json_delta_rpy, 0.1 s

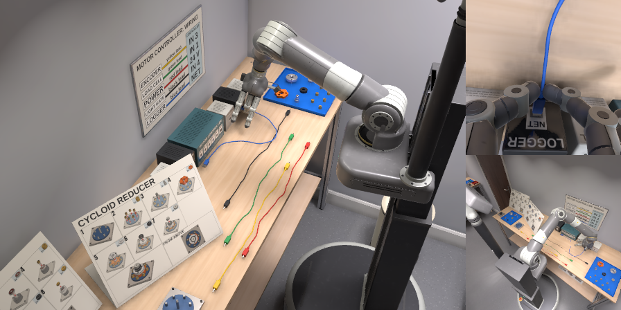R 581 -341 52, 20 5 -98, 4 100 6, 2, tips 0 -16 174, 30 107 170, 0 9 175, -30 107 170. Camera 126 1301 1346, 23 -70 -68, -95 -30 -1

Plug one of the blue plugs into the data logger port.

{"arm": {"position": {"x": 2.7, "y": -0.9, "z": 0.3}, "grip": 0.00, "index": {"index_x": 0.0, "index_y": -2.9, "index_z": 1.6}, "ring": {"ring_x": 0.0, "ring_y": -3.9, "ring_z": 1.6}}}
